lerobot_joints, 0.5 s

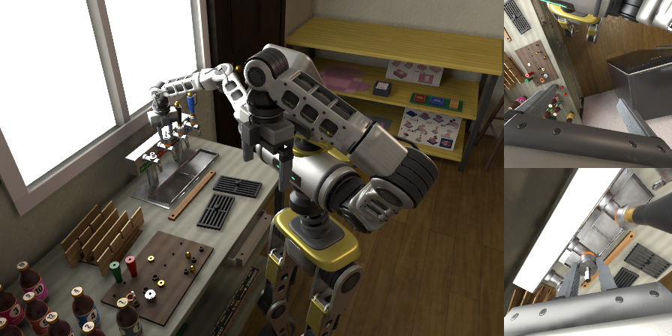R joints 56 110 -84 65 -68 72 52, 156 -725 236, 0 0 -100, -99 16 0, 30. L joints 154 32 -99 89 -33 115 -114, 280 137 643, 0 0 -100, 0 100 0, 110. Torso joints 486. Base. Camera 665 661 1124, -45 -67 -59, -82 57 -1
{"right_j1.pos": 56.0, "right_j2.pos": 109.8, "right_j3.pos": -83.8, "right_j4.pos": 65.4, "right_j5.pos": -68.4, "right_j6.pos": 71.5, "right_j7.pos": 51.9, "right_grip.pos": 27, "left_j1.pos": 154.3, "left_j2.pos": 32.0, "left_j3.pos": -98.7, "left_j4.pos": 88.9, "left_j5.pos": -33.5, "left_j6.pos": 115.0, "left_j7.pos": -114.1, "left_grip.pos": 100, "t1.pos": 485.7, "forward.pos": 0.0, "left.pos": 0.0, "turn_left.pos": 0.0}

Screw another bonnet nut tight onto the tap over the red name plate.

{"right_j1.pos": 51.4, "right_j2.pos": 109.9, "right_j3.pos": -82.7, "right_j4.pos": 65.1, "right_j5.pos": -64.6, "right_j6.pos": 69.4, "right_j7.pos": 114.3, "right_grip.pos": 0, "left_j1.pos": 154.3, "left_j2.pos": 31.9, "left_j3.pos": -98.7, "left_j4.pos": 88.9, "left_j5.pos": -33.4, "left_j6.pos": 114.9, "left_j7.pos": -114.0, "left_grip.pos": 100, "t1.pos": 485.7, "forward.pos": 0.0, "left.pos": 0.0, "turn_left.pos": 0.0}
